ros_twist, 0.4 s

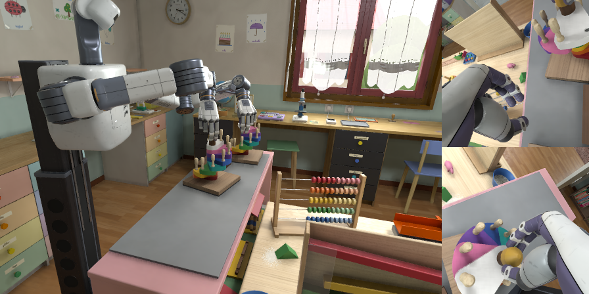R 448 105 1018, -2 17 -99, 17 -97 -17, 24, tips 15 26 124, 24 65 126, 6 65 125, -10 43 56, -22 42 51. L 576 274 1001, 0 0 -100, -24 97 0, 22, tips 15 -28 124, 23 -65 125, 6 -65 126, -10 -40 66, -22 -39 60. Base. Camera 513 -939 1322, -3 95 -32, 100 3 1

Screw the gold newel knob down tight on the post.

right_twist: {linear: {x: 0.000, y: 0.000, z: 0.000}, angular: {x: 0.00, y: 0.00, z: 0.00}}
right_gripper: {position: 0.024}
right_thumb: {thumb_x: -0.010, thumb_y: -0.044, thumb_z: 0.010}
right_index: {index_x: 0.003, index_y: 0.022, index_z: 0.005}
right_middle: {middle_x: 0.000, middle_y: 0.020, middle_z: 0.005}
right_ring: {ring_x: 0.000, ring_y: 0.000, ring_z: 0.000}
right_little: {little_x: 0.000, little_y: 0.000, little_z: 0.000}
left_twist: {linear: {x: 0.000, y: 0.000, z: 0.000}, angular: {x: 0.00, y: 0.00, z: 0.00}}
left_gripper: {position: 0.022}
left_thumb: {thumb_x: 0.000, thumb_y: 0.000, thumb_z: 0.000}
left_index: {index_x: 0.000, index_y: 0.000, index_z: 0.000}
left_middle: {middle_x: 0.000, middle_y: 0.000, middle_z: 0.000}
left_ring: {ring_x: 0.000, ring_y: 0.000, ring_z: 0.000}
left_little: {little_x: 0.000, little_y: 0.000, little_z: 0.000}
cmd_vel: {linear: {x: 0.000, y: 0.000}, angular: {z: 0.000}}
